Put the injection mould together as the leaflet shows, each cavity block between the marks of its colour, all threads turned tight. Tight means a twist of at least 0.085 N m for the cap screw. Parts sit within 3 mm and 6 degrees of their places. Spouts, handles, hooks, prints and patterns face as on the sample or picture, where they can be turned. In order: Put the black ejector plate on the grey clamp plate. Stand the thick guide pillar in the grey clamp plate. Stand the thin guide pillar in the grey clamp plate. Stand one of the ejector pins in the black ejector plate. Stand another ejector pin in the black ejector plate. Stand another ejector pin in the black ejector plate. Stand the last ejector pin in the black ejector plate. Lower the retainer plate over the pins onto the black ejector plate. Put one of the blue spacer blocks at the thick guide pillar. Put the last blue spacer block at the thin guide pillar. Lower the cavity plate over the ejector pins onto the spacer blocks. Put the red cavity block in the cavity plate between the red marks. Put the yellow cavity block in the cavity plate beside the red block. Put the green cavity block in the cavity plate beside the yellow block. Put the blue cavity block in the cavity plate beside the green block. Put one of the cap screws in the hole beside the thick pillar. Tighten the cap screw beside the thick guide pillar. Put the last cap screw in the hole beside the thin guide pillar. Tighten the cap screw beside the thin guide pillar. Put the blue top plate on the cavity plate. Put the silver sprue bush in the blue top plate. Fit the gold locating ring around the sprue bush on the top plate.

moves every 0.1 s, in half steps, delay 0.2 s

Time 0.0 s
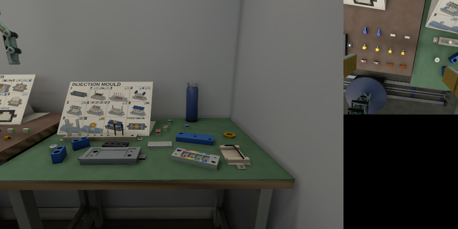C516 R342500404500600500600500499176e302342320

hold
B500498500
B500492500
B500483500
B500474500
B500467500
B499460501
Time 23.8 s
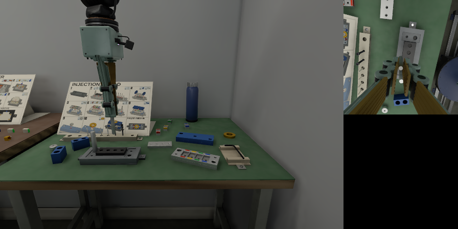C516 R453537384499600501499501400009e424352328

R543546472
R520538487
R505522497
hold
hold
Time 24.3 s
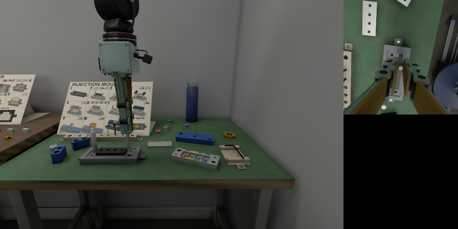C516 R465548376500600500499500400009e437358329

hold
R500510500
R500518500
R500522500
R500518498
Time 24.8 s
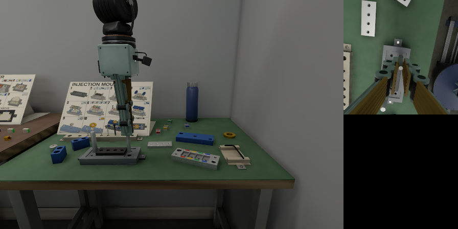C516 R465549376500600500499500400009e437359330

R500518500
R500524500
R500528500
R500530500
R500530500
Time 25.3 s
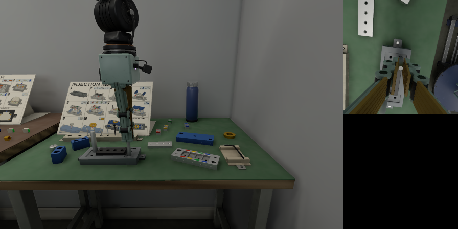C516 R465555376500600500499500400009e438363333

R500536500
R500538500
hold
hold
R500522500
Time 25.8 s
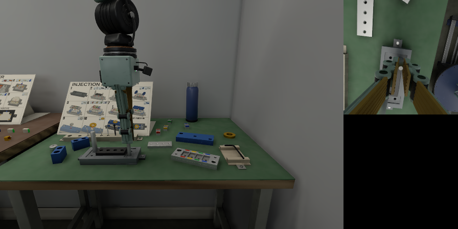C516 R465555376500600500499500400009e439364334

R500508500
R500502500
R500498500
R500496500
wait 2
R500498500500500500510
R500500500500500500508
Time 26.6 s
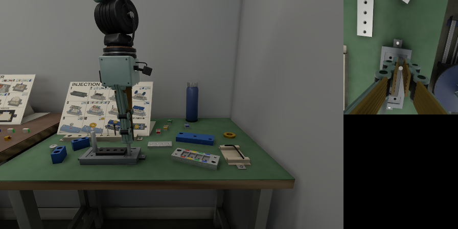C516 R465555376500600500499500400009e439363333

R500502500
hold
hold
hold
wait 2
R500486500
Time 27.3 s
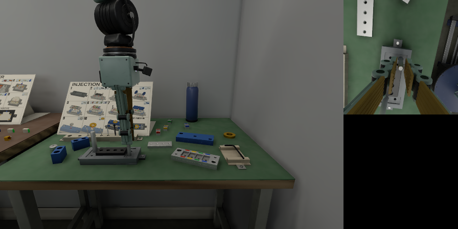C516 R465555376500600500499500400018e439364334

R500470500
R498448500
R495440505
R476444522
R454460543500500500497
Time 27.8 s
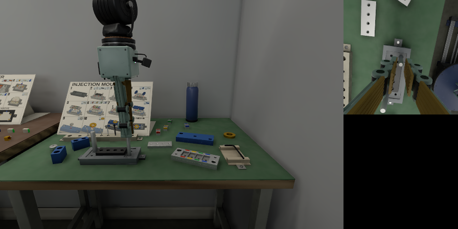C516 R465546376500600500499500400018e435357328

R435474559
R427482567
R424488572500500502500
R422494573
R422500573
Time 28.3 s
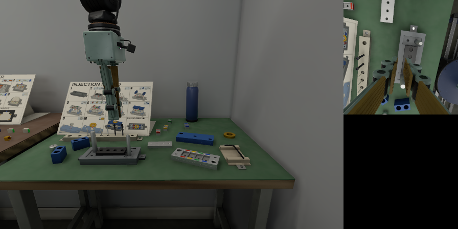C516 R449538391501600499499499400015e421355333

R421508571
R421516571
R423524570
R430542565
R441556556
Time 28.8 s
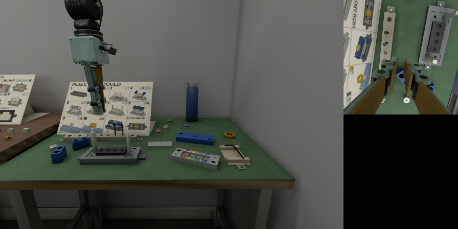C516 R428541410501600498498498400015e408361344

R461566537
R480566519
R495558505
R498548500
R502538498
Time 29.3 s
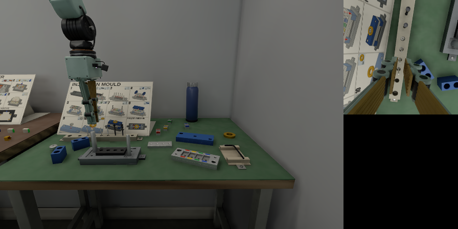C516 R419555418501600498499498400015e404371355

R502530498
R500516500
hold
R500500500
hold
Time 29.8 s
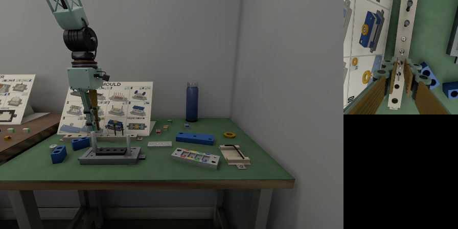C516 R419562418500600500499500400015e405377359

R500500500500500500485
R500500500
hold
hold
R500500502
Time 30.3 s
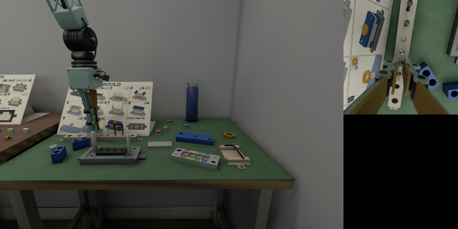C516 R419563418500600500499500400004e405377359

hold
hold
hold
hold
hold
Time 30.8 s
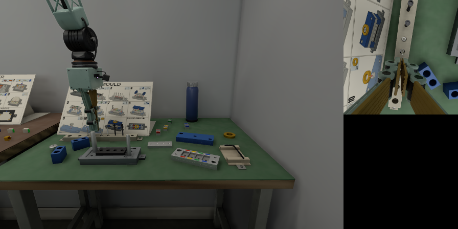C516 R419563419500600500499500400001e405377359

R500486500
R500470500
R505442497
R513422495
R532414489
R553422482
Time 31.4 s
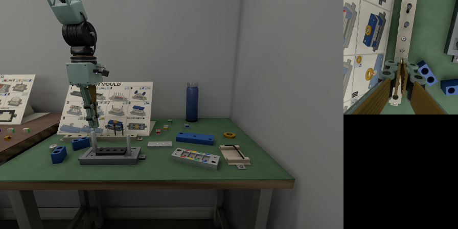C516 R419556419501600500499500400001e405372356

R573444469
R582466455
R576492438
R563508423
R540522413
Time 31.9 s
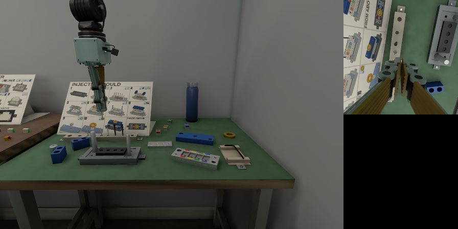C516 R436539410499600501499501400001e415360341

R520532405498500498500
R500536408
R489532414
R486524438
R491516461
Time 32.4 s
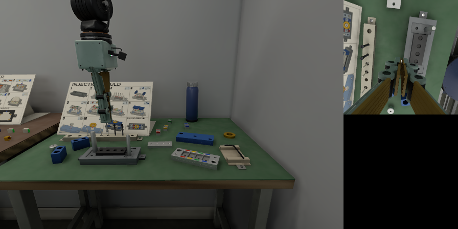C516 R443545387500600501499501400001e421356335

R496508482
hold
hold
hold
hold
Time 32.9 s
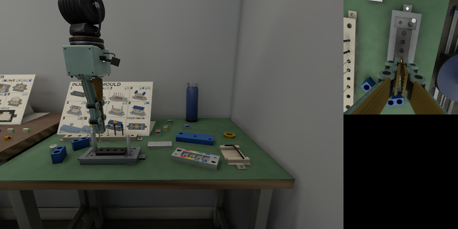C516 R441548380500600500499500400001e422356335

R498518498
R498534498
R500536500
R500522500
R500514500
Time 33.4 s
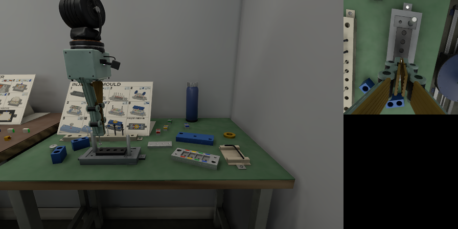C516 R441553380500600499499499400001e423360338

R500514500
R500514500
R500512500
R500508500
R500504500
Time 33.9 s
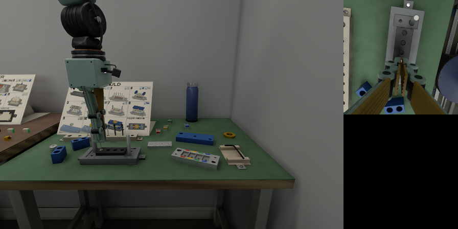C516 R441557380500600500499500400001e424362340

hold
hold
hold
hold
R500500500500500500510
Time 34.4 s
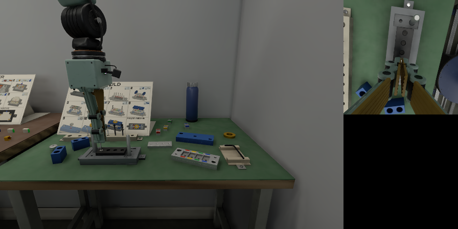C516 R441557380500600500499500400001e424362340

R500500500500500500508
hold
R500502500
hold
hold
hold
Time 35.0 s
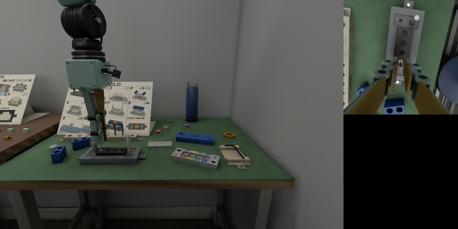C516 R441557380500600500499500400014e424363340

hold
R500484500
R500464500
R498444500
R494436510
R474444532
R454462559498500500503
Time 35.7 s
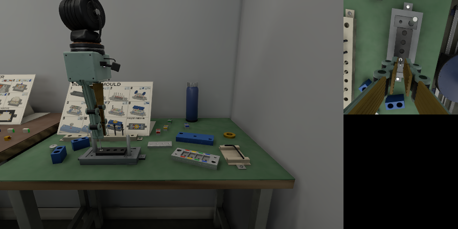C516 R441550380500600500499500400014e422358336

R438482579
R432490589
R430502589
R430512589
R434526588
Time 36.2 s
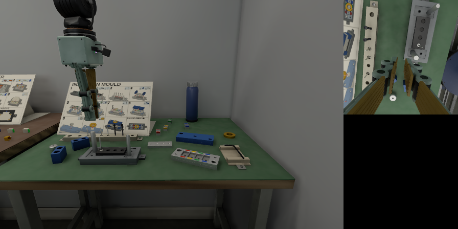C516 R429541395500600499498499400017e410355338

R438538581
R454558559
R469568536
R487564515
R497554505
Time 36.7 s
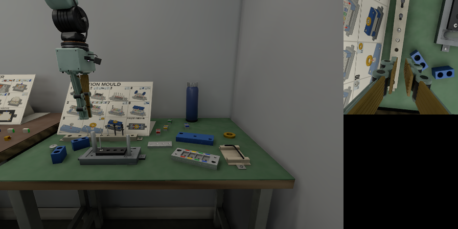C516 R413548416501600497498497400017e399367352

R502540500
R500534500
R500520500
hold
hold
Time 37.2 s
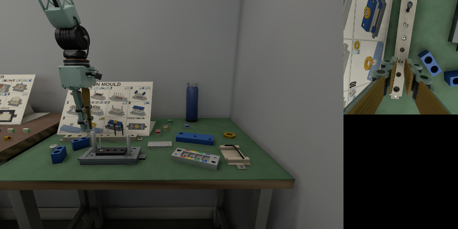C516 R411562419500600499499499400017e400376360

hold
R500500500502500500483
hold
hold
hold
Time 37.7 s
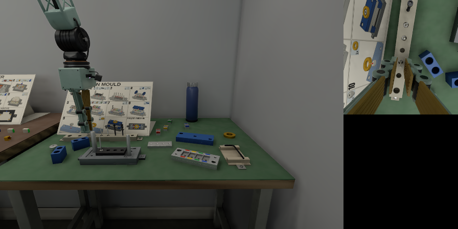C516 R411563419500600500499500400017e400376360

hold
hold
hold
hold
R500486500
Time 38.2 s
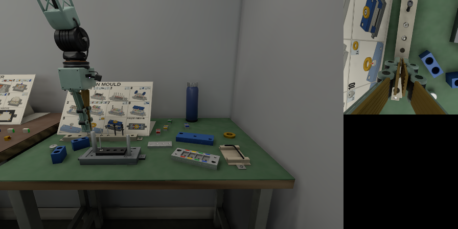C516 R411563419500600500499500400002e400376360

R500470500
R506442499
R514424497
R536416494498500500500
R557422489
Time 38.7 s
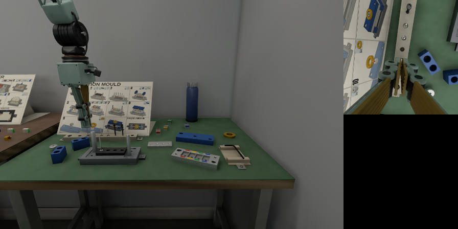C516 R411556419500600501499501400001e400371356

R576442481
R586458471
R589478458
R584492445
R572506429
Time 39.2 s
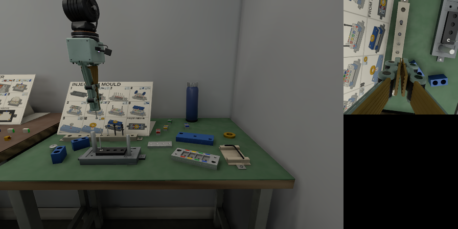C516 R429538413499600501499501400001e411359342

R558520420
R540530411
R525536410
R514544415
R508550426
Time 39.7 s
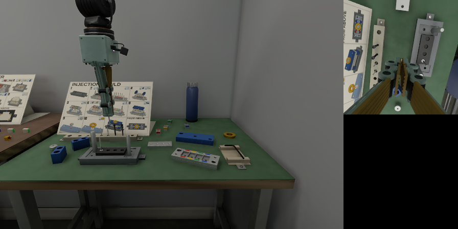C516 R445541393499600501499501400001e422356335

R504544452
R501532475
R498518492
hold
hold
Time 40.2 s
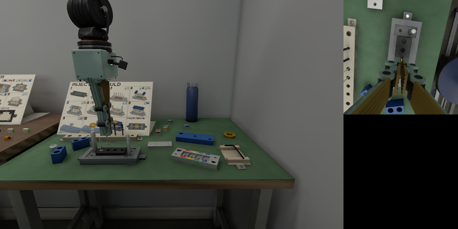C516 R446552379500600500499500400001e426360336

hold
R500508500
R500518500
R500520502
R500514500
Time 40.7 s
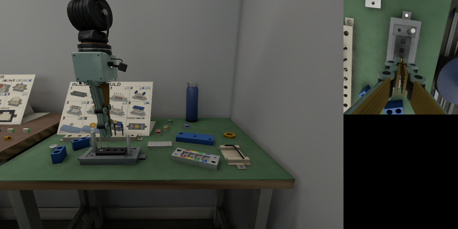C516 R446553379500600500499500400001e426361338

R500508500
R500508500
R500506500
R500506500
hold
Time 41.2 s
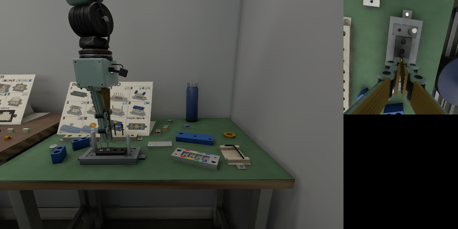C516 R446557380500600500499500400001e427363339

hold
R500502500500500500510
R500500500500500500508
hold
hold
hold
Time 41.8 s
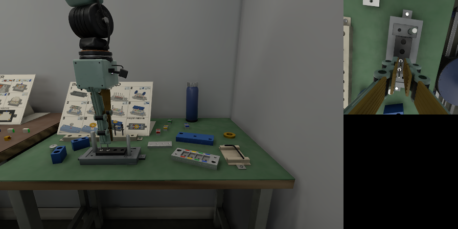C516 R447557380500600500499500400016e427363339

hold
hold
R500488500
R500472500
R497454505
R493448514500500500503
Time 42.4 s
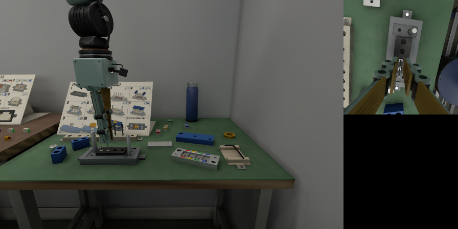C516 R447554380500600500499500400014e426361338

R480454537
R465468563
R457482583
R452492590
R451502593
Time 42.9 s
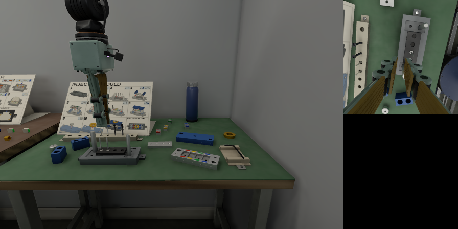C516 R440544392500600500498500400017e418357337

R450512591
R453524586
R458536579
R471550554
R486556528
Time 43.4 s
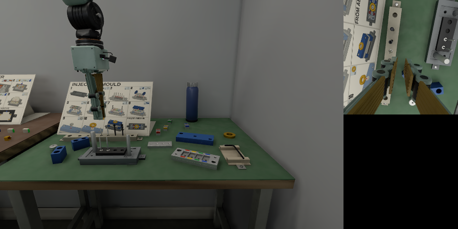C516 R428548415501600498498498400017e409367350

R496552509
R498546502
R500536498
R500530498
R500516500
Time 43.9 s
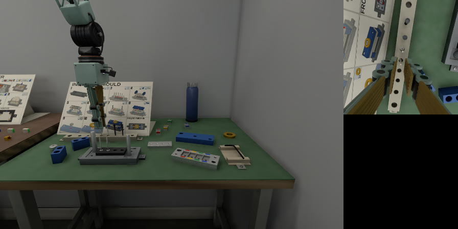C516 R425560418500600499499499400017e409376358

hold
hold
R500502500500500500483
R500502500
hold
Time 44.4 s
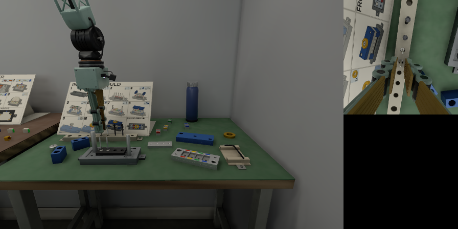C516 R425562418500600500499500400017e410377359

hold
hold
hold
hold
hold
